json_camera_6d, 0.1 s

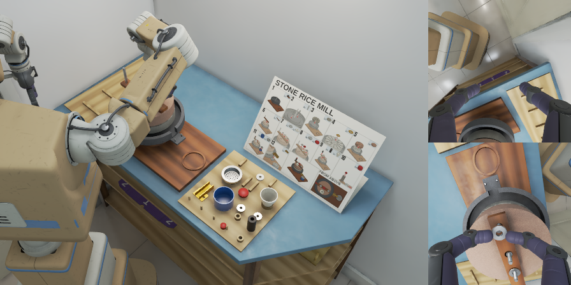R -187 -141 1437, 0 65 76, -87 37 -32, 16, tips 0 -17 130, 0 16 130. L -587 -136 1387, -1 64 77, -40 -70 59, 61, tips 0 39 146, 0 -39 146. Base. Camera 1229, 0 -64 -77
{"right": {"position": [-0.187, -0.141, 1.437], "rotation": [0.489, 0.666, -0.564, -0.873, 0.371, -0.318], "gripper": 0.016, "thumb": [0.000, -0.017, 0.130], "index": [0.000, 0.016, 0.130]}, "left": {"position": [-0.587, -0.136, 1.387], "rotation": [-0.917, 0.301, -0.260, -0.398, -0.705, 0.587], "gripper": 0.061, "thumb": [0.000, 0.039, 0.146], "index": [0.000, -0.039, 0.146]}, "base": [0.000, 0.000, 0.000]}

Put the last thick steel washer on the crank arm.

{"right": {"position": [-0.187, -0.139, 1.441], "rotation": [0.488, 0.667, -0.563, -0.873, 0.372, -0.317], "gripper": 0.002, "thumb": [0.000, -0.015, 0.128], "index": [0.000, 0.011, 0.128]}, "left": {"position": [-0.587, -0.136, 1.387], "rotation": [-0.917, 0.301, -0.260, -0.398, -0.704, 0.588], "gripper": 0.062, "thumb": [0.000, 0.039, 0.146], "index": [0.000, -0.039, 0.146]}, "base": [0.000, 0.000, 0.000]}
